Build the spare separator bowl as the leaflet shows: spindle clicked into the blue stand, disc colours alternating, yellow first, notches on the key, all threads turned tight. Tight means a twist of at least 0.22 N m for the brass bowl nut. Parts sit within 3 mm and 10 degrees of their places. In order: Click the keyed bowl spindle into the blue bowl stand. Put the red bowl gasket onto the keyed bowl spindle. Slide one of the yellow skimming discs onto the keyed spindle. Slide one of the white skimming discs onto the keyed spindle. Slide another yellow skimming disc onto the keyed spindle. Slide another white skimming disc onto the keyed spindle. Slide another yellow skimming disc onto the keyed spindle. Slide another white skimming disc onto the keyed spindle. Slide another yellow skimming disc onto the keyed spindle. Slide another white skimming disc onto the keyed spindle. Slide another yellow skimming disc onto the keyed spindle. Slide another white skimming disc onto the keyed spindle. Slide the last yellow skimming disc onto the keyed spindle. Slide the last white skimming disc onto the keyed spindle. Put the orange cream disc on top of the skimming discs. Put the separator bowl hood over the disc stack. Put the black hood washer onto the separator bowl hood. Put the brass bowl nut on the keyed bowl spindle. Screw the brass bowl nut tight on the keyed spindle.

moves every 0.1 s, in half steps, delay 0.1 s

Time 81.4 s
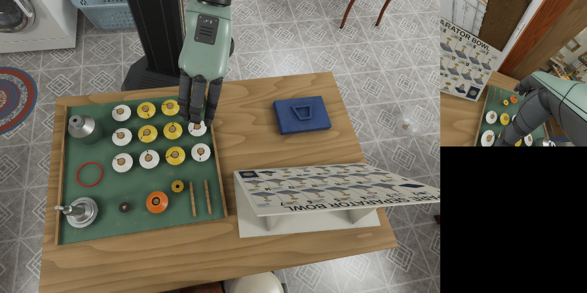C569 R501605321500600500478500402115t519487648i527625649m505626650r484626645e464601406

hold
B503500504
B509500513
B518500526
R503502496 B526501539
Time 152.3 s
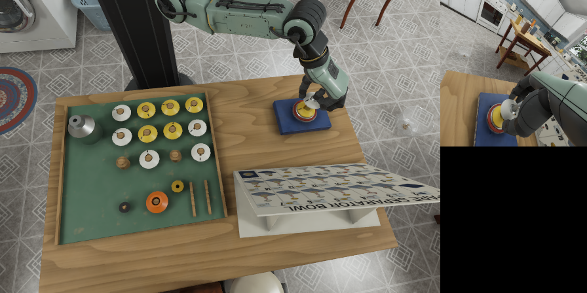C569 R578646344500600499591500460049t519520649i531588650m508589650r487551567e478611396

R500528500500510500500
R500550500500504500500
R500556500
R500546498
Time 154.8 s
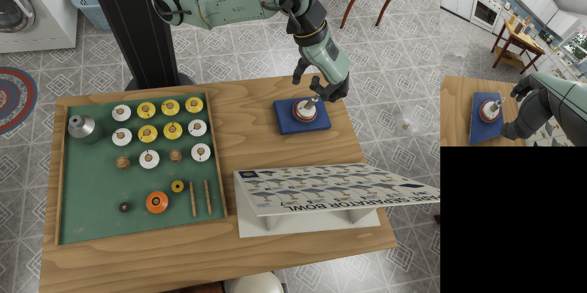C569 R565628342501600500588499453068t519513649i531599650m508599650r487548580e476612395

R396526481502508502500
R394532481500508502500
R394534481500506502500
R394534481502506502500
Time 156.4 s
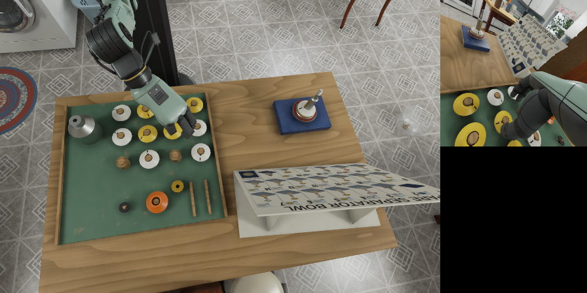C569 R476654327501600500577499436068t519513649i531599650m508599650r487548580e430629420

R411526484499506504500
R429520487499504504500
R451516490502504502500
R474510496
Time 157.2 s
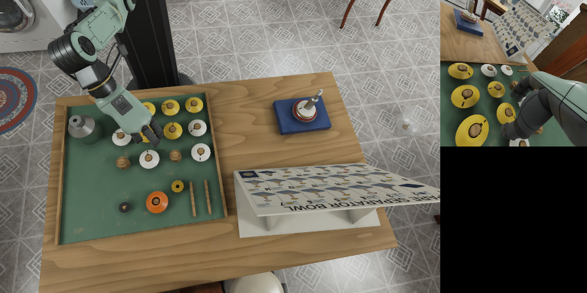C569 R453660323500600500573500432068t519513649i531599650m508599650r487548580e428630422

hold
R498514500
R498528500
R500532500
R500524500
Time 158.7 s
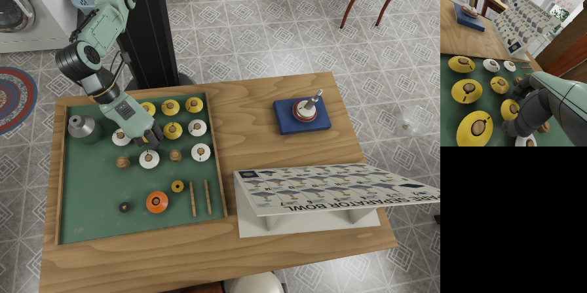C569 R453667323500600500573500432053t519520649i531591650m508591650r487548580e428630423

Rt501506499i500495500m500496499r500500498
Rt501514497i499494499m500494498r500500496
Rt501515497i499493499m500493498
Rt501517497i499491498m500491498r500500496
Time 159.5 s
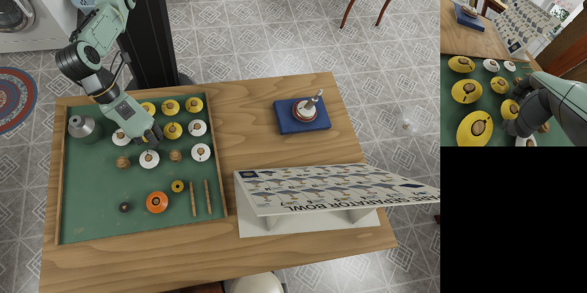C569 R453667323500600500573500432049t519520649i531589650m508589649r487548573e428630423

R500494500r500501497
R502478500
R502458500r500501497
R512450502500502500500
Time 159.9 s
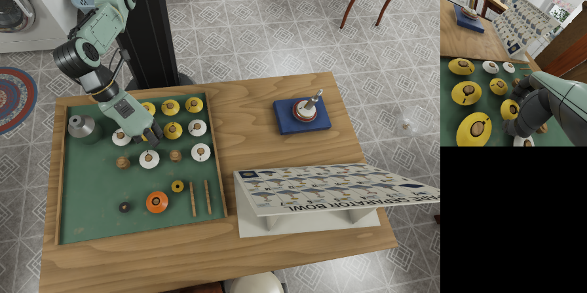C569 R453664323500600500573500432049t519520649i531589650m508589649r487550570e428630423

R532458505500504500500
R555468509500508500500r500502499
R579472513500512500500
R596472518500516500500
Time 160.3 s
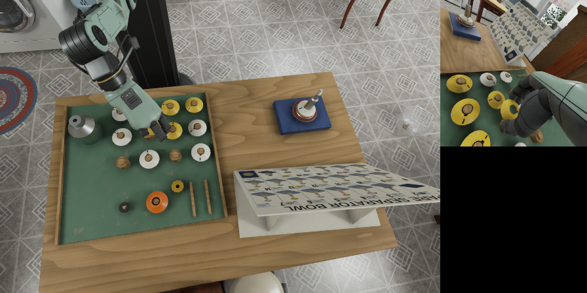C569 R462655325500600500570500428049t519520649i531589650m508589649r487551568e429630422

R602470518500516498500
R604470519500516498500
R606470519500516498500
R606470519498516498500
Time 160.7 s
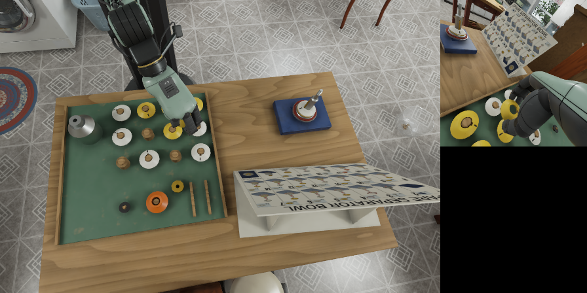C569 R485648328499600500560501420049t519520649i531589650m508589649r487552567e431629420

R606470519498516498500
R606470519500516500500
R604470519500516500500
R604470519500516498500
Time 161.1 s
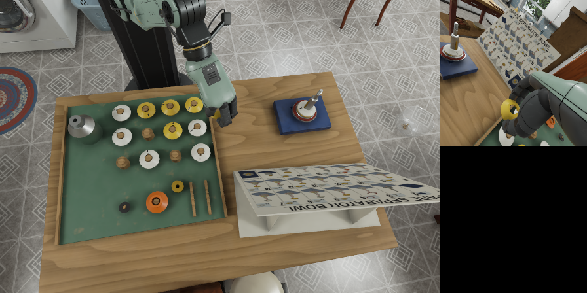C569 R508642332499600500549500413049t519520649i531589650m508589649r487552567e439628413

R606470519500516498500
R606470519500514498500
R604470519500514498500
R604470519500516500500
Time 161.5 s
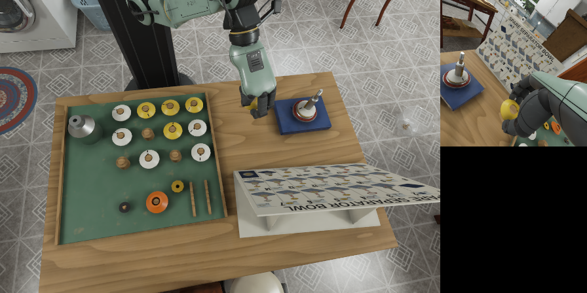C569 R532635336500600500538500408049t519520649i531589650m508589649r487552567e455624407

R606468519500516500500
R606470519500516498500
R606474519500516498500
R602482518500516500500
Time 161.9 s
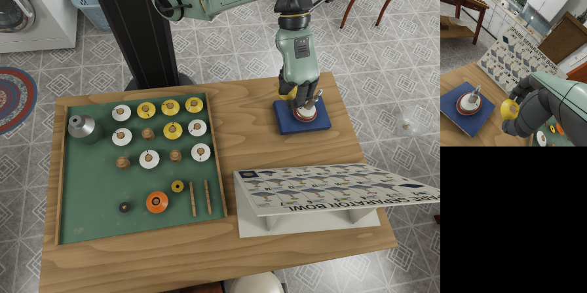C569 R555629340500600500526500403049t519520649i531589650m508589649r487552567e474615403

R596490518500514500500
R579504515498512498500
R557518509498508498500
R534536505500504498500
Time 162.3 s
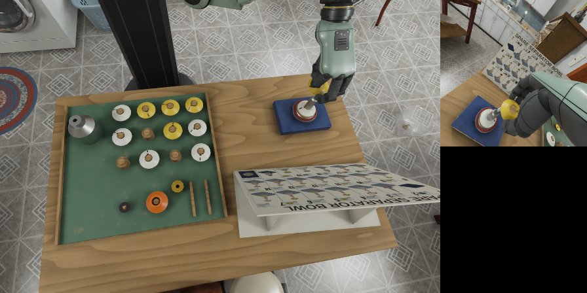C569 R573628343499600500516500401049t519520649i531589650m508589649r487552567e491604402

R512554502
R500562500
R498556500
R498538500
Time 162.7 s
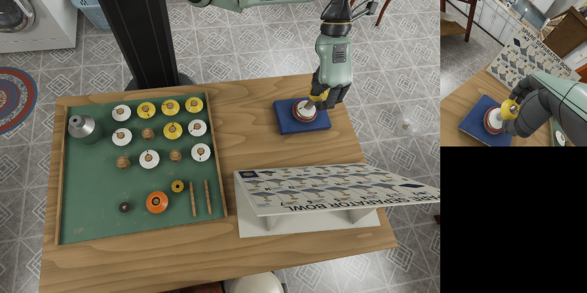C569 R578640344500600501514501401049t519520649i531589650m508589649r487552567e492604403

R498518500
hold
hold
hold
hold
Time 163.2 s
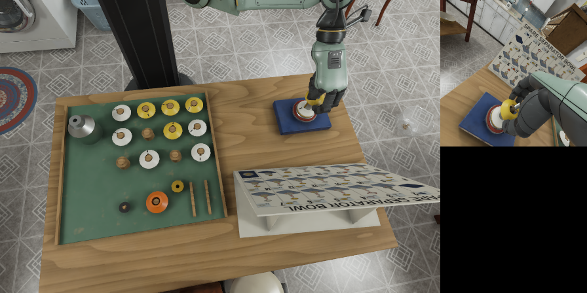C569 R578643344500600500514500401049t519520649i531589650m508589649r487552567e491605403

R500506498500494500500
R499512496498490500500
R498510498498506500500
R500506500500520500500
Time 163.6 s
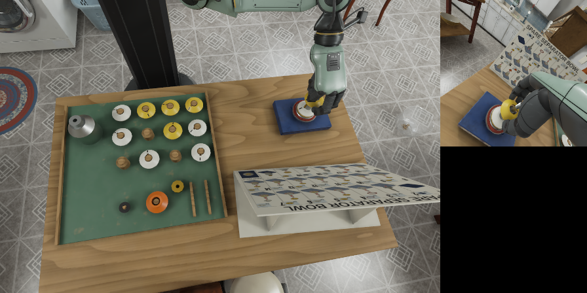C569 R578645344500600500518500402049t519520649i531589650m508589649r487552567e489606403

R500502500500504500500
R500502500500484500500
R498504500500496500500
R498504500500516500500
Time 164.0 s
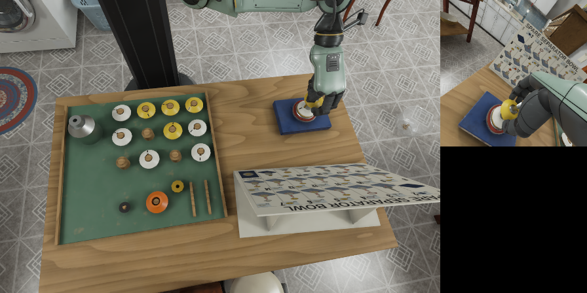C569 R578645344500600500517500401049t520520649i531588650m508589649r487552567e490606403

R500504500500504500500
R500504500500482500500t499517497
R498504500500488500500
R498504500500506500500
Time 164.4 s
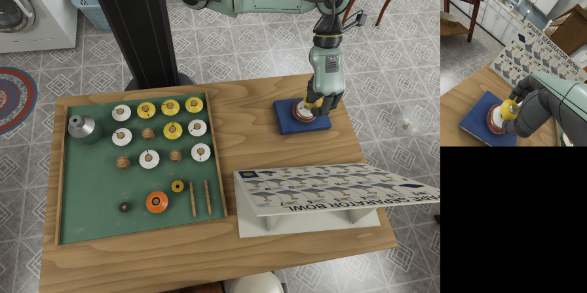C569 R578646344500600500517500401049t520520649i531588650m508589649r487552567e489606404

R500526500
R500548500500504500500
R500550498
R498540500
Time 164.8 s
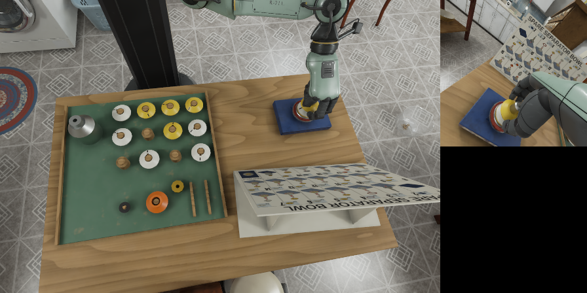C569 R578653344500600500514500401049t519520649i531588650m508589650r487552567e490606404

R498522500
hold
hold
Rt501512499i499494500m501495499
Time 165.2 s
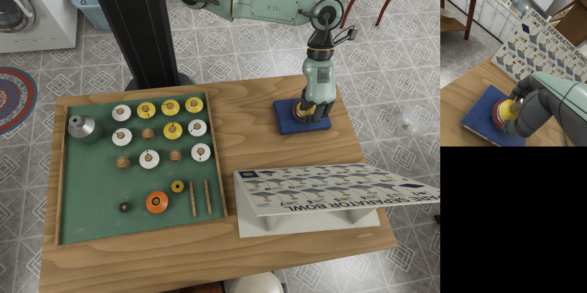C569 R578657344500600500514500401049t519520649i531588650m508589649r487552567e489606404

R498500500500502500500t500504500i500498500m500498500
Rt500499500i500501500m500501500
R500500500500498500500
Ri500501500m500501500
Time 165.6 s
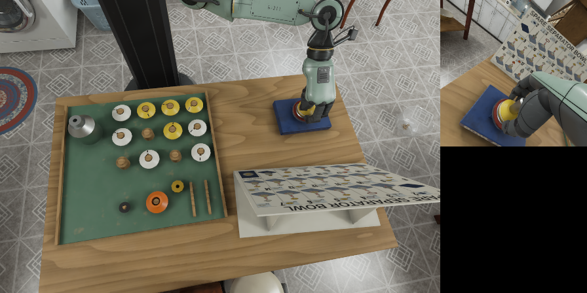C569 R578657344500600500513500401051t519519649i531589650m508589650r487552567e489606404

R500494500t500499500i500501500m500501500
R500468500t500497500i500503500m500503500
R500440500t500494500i500507500m500507500r500498503
R500416500i499508500m500508500r500497507
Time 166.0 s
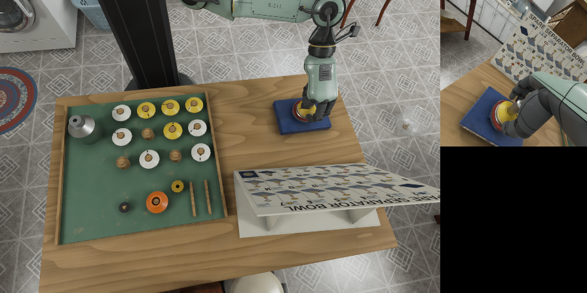C569 R578653344500600500514500401056t519516649i531591650m508592650r487552567e489606404

R500406500t500497500r500497508
R498410500r500498508
R492426499t501500500
R477450494i500501500r500500504
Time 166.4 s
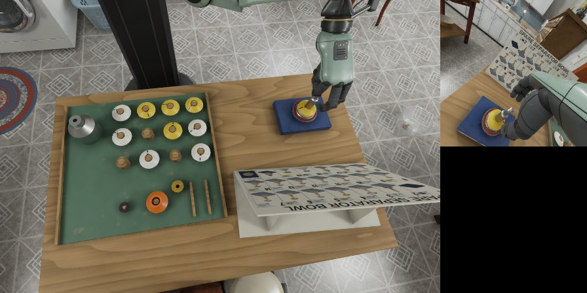C569 R577634344501600499514499401067t519512649i530598650m508599650r487548577e492604403

R459470491502498502500
R435488488502496500500
R413502484500494500500
R402514482500494502500
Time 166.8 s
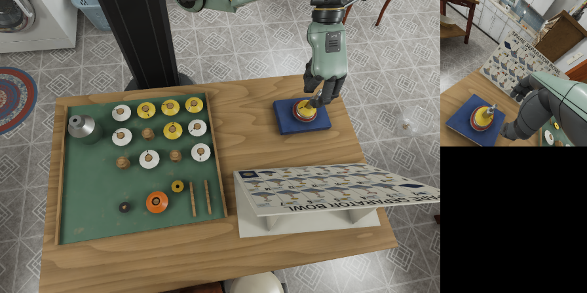C569 R566628342501600500516500401068t520512649i531599650m508599650r487549580e487607402

R397520484500494502500
R398524482500494500500
R398528482502494500500
R398528482502494502500
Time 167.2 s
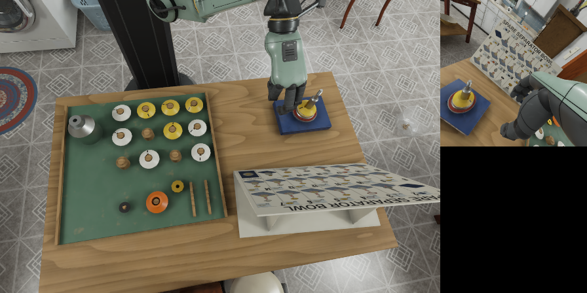C569 R544633338501600500521499402068t520512649i531599650m508599650r487549580e470618404

R398526482500494502500
R398526482500494502500
R397526484500494502500
R397526484500494500500
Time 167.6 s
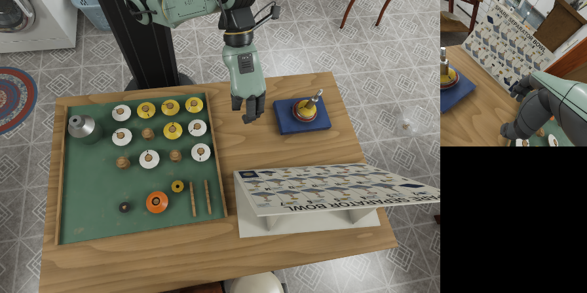C569 R521638334500600500526500403068t520512649i531599650m508599650r487549580e453625408

R398526482500496500500
R398526482500496502500
R400526482500494502500
R400526482500494500500
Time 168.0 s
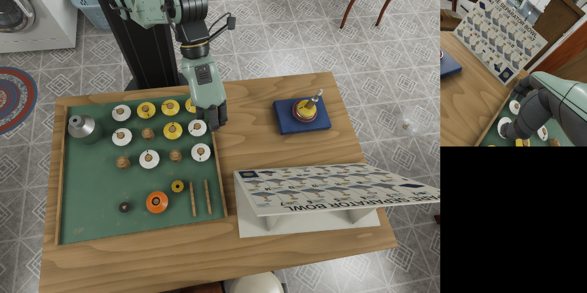C569 R498644331500600500530500405068t520512649i531599650m508599650r487549580e439628415

R398526482500494500500
R397526484500494502500
R397526484500494502500
R400526482500494502500
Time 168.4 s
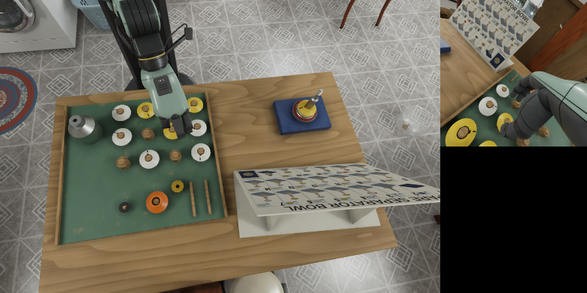C569 R476650327501600500535500406068t520512649i531599650m508599650r487549580e430630423

R400526482500496502500
R398526482500496502500
R397526484500494502500
R406524483500494502500
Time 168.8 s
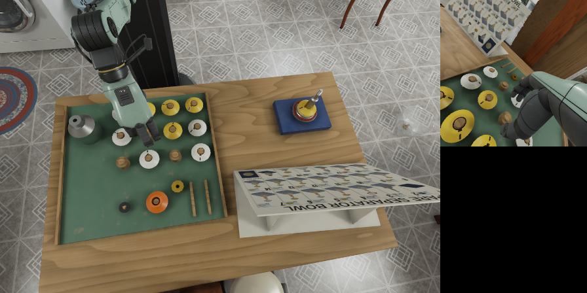C569 R453656323501600500539500408068t520512649i531599650m508599650r487549580e428630428

R415522484500496502500
R433518487500496502500
R451512492
R474506496
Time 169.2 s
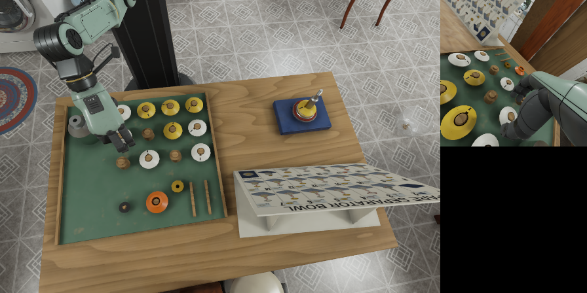C569 R437660320501600500543500410068t520512649i531599650m508599650r487549580e428630427

hold
hold
hold
hold
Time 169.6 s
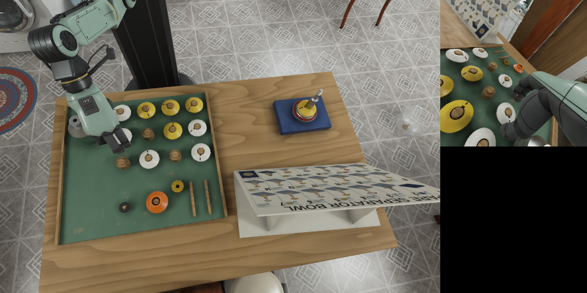C569 R434660320500600500543500410068t520512649i531599650m508599650r487549580e428630426

R500514502
R500530502500498500500
R500532502
R500524500
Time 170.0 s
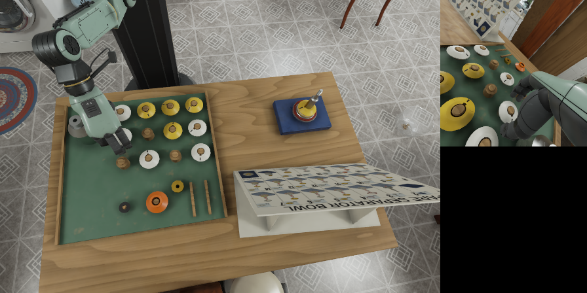C569 R434665320500600500544500410068t520512649i531599650m508599650r487549580e428630427

R500514500
hold
hold
hold
Rt500504500i500497500m500497500
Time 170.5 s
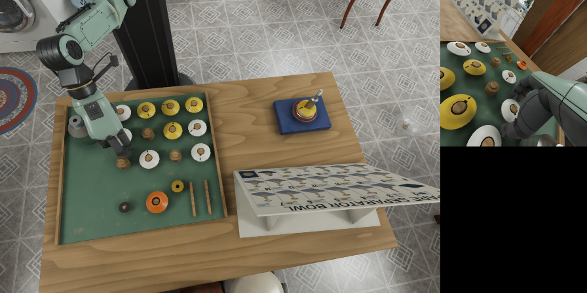C569 R434667320500600500544500410068t520512649i531599650m508599650r487549580e428630428

Rt500507500i500493500m500493500
R500498500t500510500i500490500m500490500
Rt500501500i500499500m500499500
Rt500506499i500497499m500498499r500500498
Rt500512498i500496499m500496498r500500496
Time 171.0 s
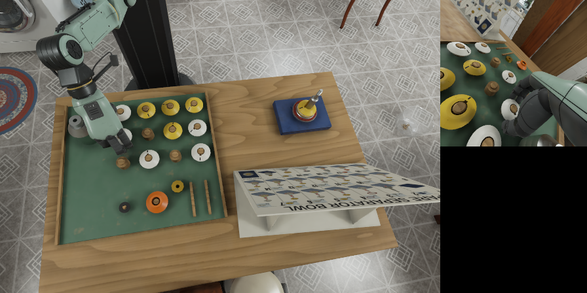C569 R434667320500600500544500410053t520520649i531591650m508592650r487549580e428630428

Rt501516497i500492499m500492498
Rt501513498r500500496
Rt501513498i499492499m500492499r500500497
Rt501514498r500500497
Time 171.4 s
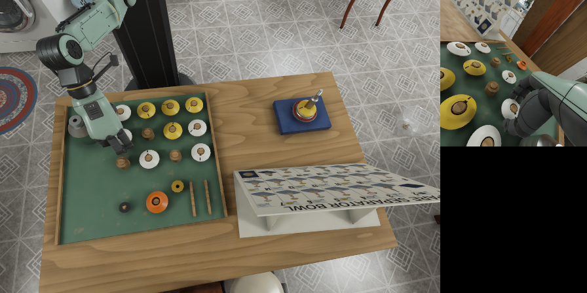C569 R434667320500600500544500410049t520523648i531591649m508591649r487549576e428630428

Rm500492499r500501497
Rr500501497
hold
R500498500r500501497
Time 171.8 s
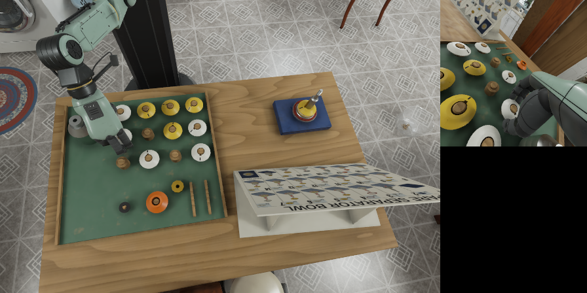C569 R434667320500600500544500410049t520522648i531590649m508591650r487549572e428630428

R500494500
R500480500
R502460500r500501498
R512452504500498500500
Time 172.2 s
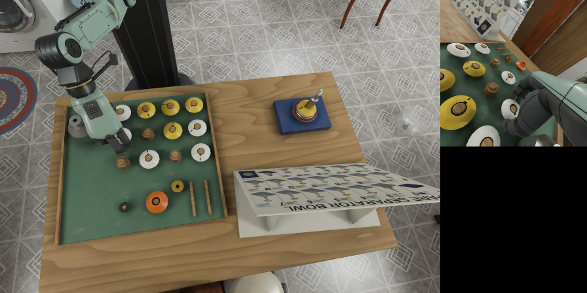C569 R434665320500600500544500410049t520522648i531590649m508591650r487550569e428630427

R529460507500496500500
R551470508500494500500
R573476512500490500500
R591476515500488500500
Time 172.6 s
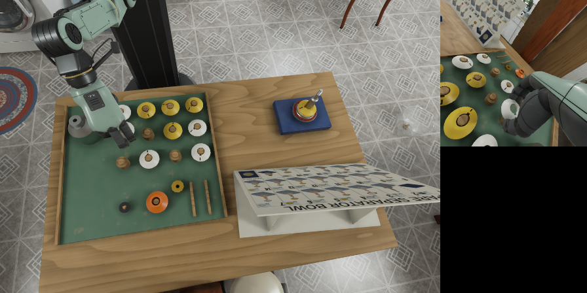C569 R440656321500600500546500411049t520522648i531590649m508591650r487551567e428630426

R600476518500488498500
R604476519500486498500
R605476517500486498500
R603474516500486498500
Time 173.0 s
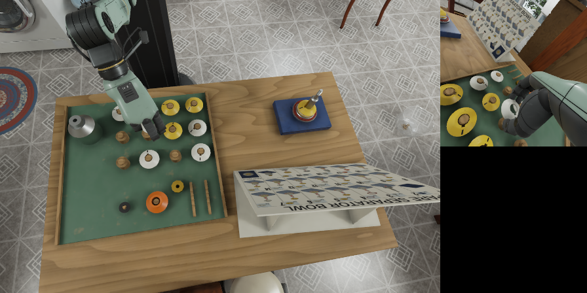C569 R462651325499600500554500416049t520522648i531590649m508590650r487551567e429630425

R604474519500486498500
R604474519500486498500
R604476519500486498500
R605476517502486498500
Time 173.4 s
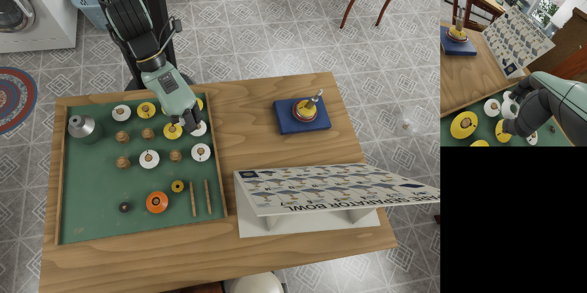C569 R485645329499600499563500422049t520522648i531590649m508590650r487551567e432629418

R605476517502486498500
R605474517500486498500
R602474518500486498500
R602474518500486498500
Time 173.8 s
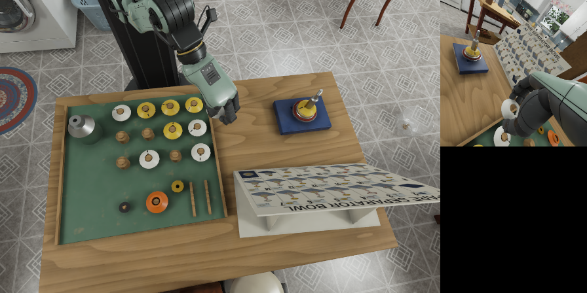C569 R508640332499600500570501429049t520522648i531590649m508590650r487551567e441627410

R605474517500488498500
R605474517500488498500
R604474519500486498500
R602476518500486498500
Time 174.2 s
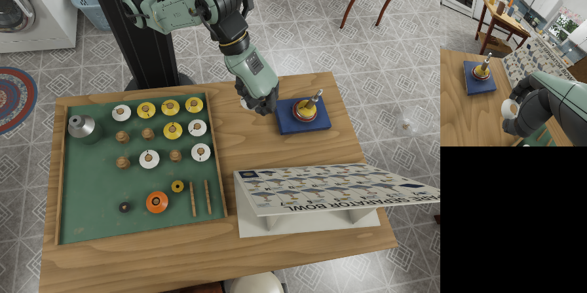C569 R531634336499600500577501436049t520522648i531590649m508590650r487551567e454623402

R603476516500486498500
R603476516498486498500
R605480517498486498500
R600486518501488496500
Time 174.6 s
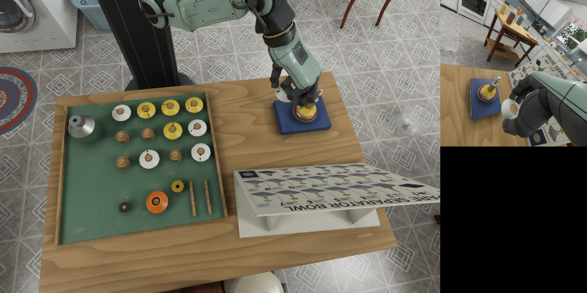C569 R554629340499600500583501445049t520522648i531590649m508590650r487551567e468617397

R591492515501488496500
R573506512500490498500
R551522508500494498500
R530538503498496498500
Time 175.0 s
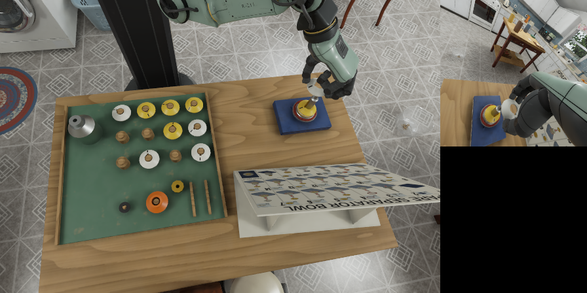C569 R574628344499600501588501452049t520522648i531590649m508590650r487551567e481609394

R510554500
R500560500
R496556499
R498538498
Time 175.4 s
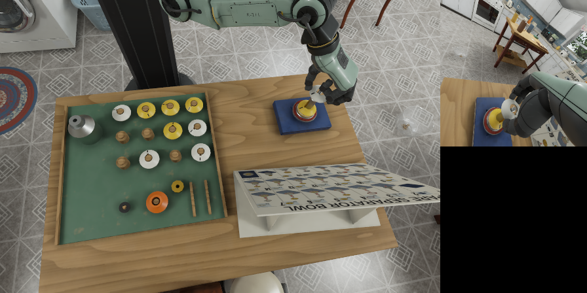C569 R578638344499600500589501454049t520522648i531590649m508590650r487551567e480610396

R498518498
R498504500
hold
hold
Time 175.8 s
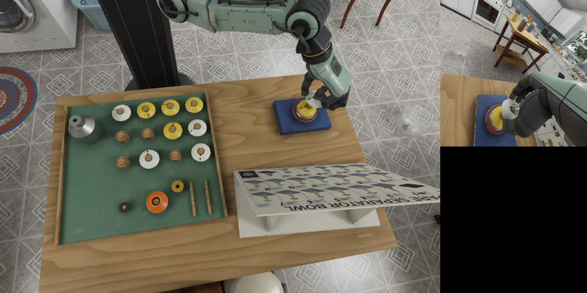C569 R578643344500600500589500454049t520522648i531590649m508590650r487551567e479611397

Rt502515498
hold
hold
R500504500500492500500
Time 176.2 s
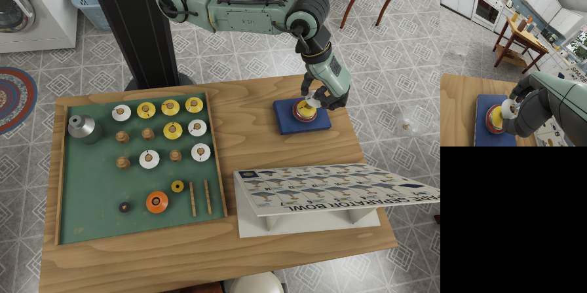C569 R578643344500600500589500454049t520522649i531590649m508590650r487551567e478611397

R498510502500490500500
R498508502500506500500
R500506500500520498500
R502502500500504498500
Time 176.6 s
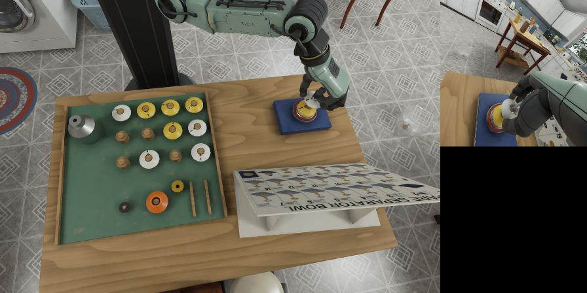C569 R577645344500600500589500455049t520522649i531590649m508590650r487551567e478611397

R500504502500484500500
R498504500500496500500
R500504498500516500500
R500506500500504500500
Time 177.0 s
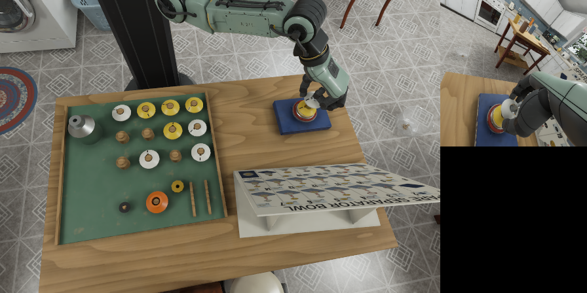C569 R578645345501600500589500455049t521522649i531590649m508590650r487551567e478612397

R500504500500482500500
R500504500500488500500
R500506500500506500500
R500524500500510500500
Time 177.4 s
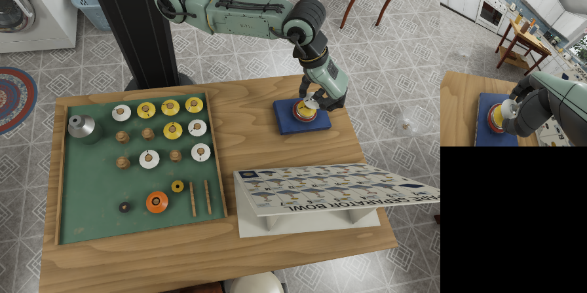C569 R578646345500600500591500458049t521522649i531589649m508590650r487551567e477612397

R500542500
R500546500
R498536500t499512498i499491499m500490498
R496522501t499508498i499491499
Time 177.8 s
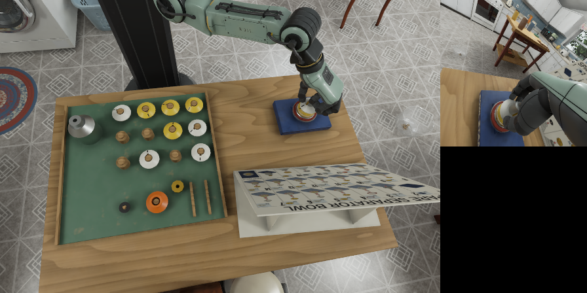C569 R578653344500600500589500454041t521529648i531588649m508589650r487551567e477613398

Rt498506499i499493499m500492498
Rt498504500i500495500m500494499
Rt498502500i500496500
Rt499501500i500497500m500496499
